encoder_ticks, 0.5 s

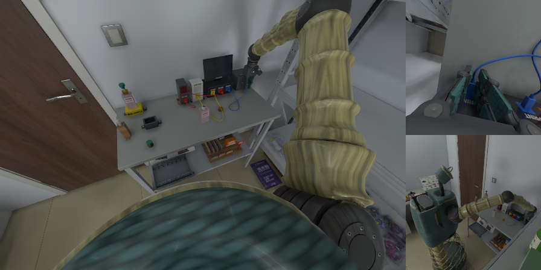R joints 122 31 -1 63 -19 -57 -19, 856 -634 52, -2 -1 -100, -3 100 -1, 16. Torso joints 623. Base. Head -20 52. Camera 119 -26 614, 58 -21 -79, -34 -94 0
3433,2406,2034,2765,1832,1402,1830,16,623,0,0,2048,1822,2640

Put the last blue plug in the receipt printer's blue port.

3418,2402,2043,2741,1837,1401,1830,0,623,0,0,2048,1822,2639
